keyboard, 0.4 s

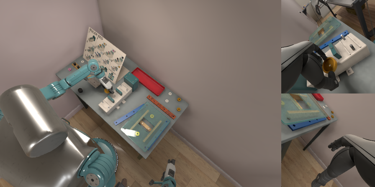R 230 1047 -1, 0 100 0, 49 0 87, 96, tips 15 -12 123, 21 106 124, 4 106 125. L -165 1012 514, 0 100 0, -81 0 59, 23, tips 17 -20 107, 17 -73 108, 7 -44 63. Base. Camera 1120, 6 90 44, 100 -7 0

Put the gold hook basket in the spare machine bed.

L> d43 f12 s21 e4 x15
